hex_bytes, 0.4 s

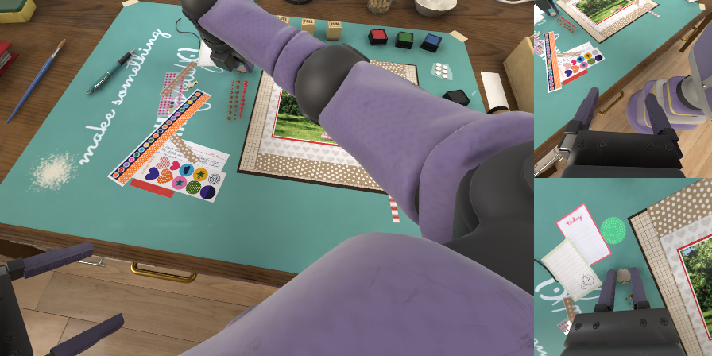R -47 380 463, 20 90 39, 88 0 -47, 21. L -166 290 38, 66 55 51, 55 11 -83, 68. Camera 394, 0 88 48, 100 0 0

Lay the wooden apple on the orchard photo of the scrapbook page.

866829733800800800C378027FC805800800800000
